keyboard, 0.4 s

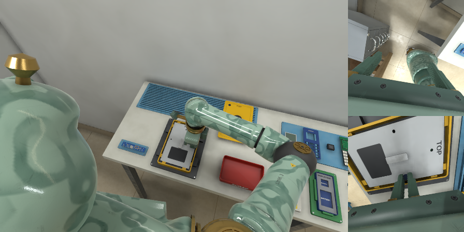R 65 719 383, 0 100 -2, 31 2 95, 9. L -440 619 390, 0 100 0, 99 0 -14, 110. Base. Camera 751, -1 81 59, 100 1 0

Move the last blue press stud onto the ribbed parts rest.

R> d7 r20 w9 x9
